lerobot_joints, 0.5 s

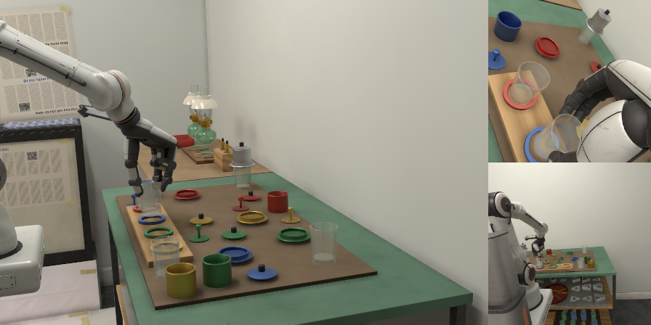R joints 6 -17 136 27 47 -83, 471 59 900, -1 -2 -100, 79 62 -1, 50, tips 22 29 177, 34 101 178, 9 101 178, -14 60 80, -31 60 72. Torso joints 379. Base. Camera 307 -1441 1270, 26 94 -21, 96 -28 -3
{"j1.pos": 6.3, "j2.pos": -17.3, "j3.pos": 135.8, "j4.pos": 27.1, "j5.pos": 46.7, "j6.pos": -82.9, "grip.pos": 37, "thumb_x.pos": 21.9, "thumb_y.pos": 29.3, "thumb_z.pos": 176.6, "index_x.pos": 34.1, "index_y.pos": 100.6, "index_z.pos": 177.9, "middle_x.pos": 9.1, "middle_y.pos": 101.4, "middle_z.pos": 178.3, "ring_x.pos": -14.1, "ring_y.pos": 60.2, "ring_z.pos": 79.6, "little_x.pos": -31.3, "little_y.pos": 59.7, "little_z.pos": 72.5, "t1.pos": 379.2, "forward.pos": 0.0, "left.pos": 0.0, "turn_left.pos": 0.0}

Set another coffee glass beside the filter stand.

{"j1.pos": 6.6, "j2.pos": -16.6, "j3.pos": 137.4, "j4.pos": 30.3, "j5.pos": 44.5, "j6.pos": -85.5, "grip.pos": 26, "thumb_x.pos": 21.7, "thumb_y.pos": 39.1, "thumb_z.pos": 175.4, "index_x.pos": 33.5, "index_y.pos": 96.1, "index_z.pos": 177.1, "middle_x.pos": 9.0, "middle_y.pos": 94.9, "middle_z.pos": 177.0, "ring_x.pos": -14.3, "ring_y.pos": 60.5, "ring_z.pos": 79.2, "little_x.pos": -30.8, "little_y.pos": 59.7, "little_z.pos": 72.5, "t1.pos": 379.2, "forward.pos": 0.0, "left.pos": -0.1, "turn_left.pos": 0.0}
